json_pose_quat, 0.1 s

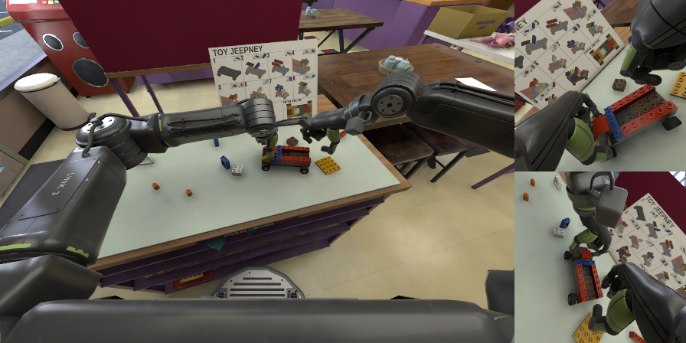R 472 -177 112, 0 -1 -100, 70 71 -1, 19, tips 17 23 107, 17 70 108, 6 44 74, -10 40 66, -22 40 59. L 505 -51 62, -4 -11 -99, -100 9 3, 21, tips 17 -22 107, 17 -71 108, 6 -44 68, -10 -40 61, -22 -40 55. Base. Head 0 52. Camera 97 -1 474, 61 0 -79, 0 -100 0
{"right": {"position": [0.472, -0.177, 0.112], "rotation": [0.003, 0.378, 0.926, -0.005], "gripper": 0.019, "thumb": [0.017, 0.023, 0.107], "index": [0.017, 0.070, 0.108], "middle": [0.006, 0.044, 0.074], "ring": [-0.010, 0.040, 0.066], "little": [-0.022, 0.040, 0.059]}, "left": {"position": [0.505, -0.051, 0.062], "rotation": [0.053, 0.676, -0.735, 0.027], "gripper": 0.021, "thumb": [0.017, -0.022, 0.107], "index": [0.017, -0.071, 0.108], "middle": [0.006, -0.044, 0.068], "ring": [-0.010, -0.040, 0.061], "little": [-0.022, -0.040, 0.055]}, "base": [0.000, 0.000, 0.000], "head": [0.000, 0.908]}

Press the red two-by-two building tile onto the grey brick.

{"right": {"position": [0.472, -0.178, 0.112], "middle": [0.006, 0.044, 0.075], "little": [-0.021, 0.040, 0.059]}, "left": {"position": [0.506, -0.049, 0.071], "rotation": [0.008, 0.670, -0.742, 0.003], "thumb": [0.017, -0.021, 0.107], "index": [0.016, -0.071, 0.108], "middle": [0.006, -0.044, 0.073], "ring": [-0.010, -0.040, 0.065], "little": [-0.022, -0.040, 0.058]}}
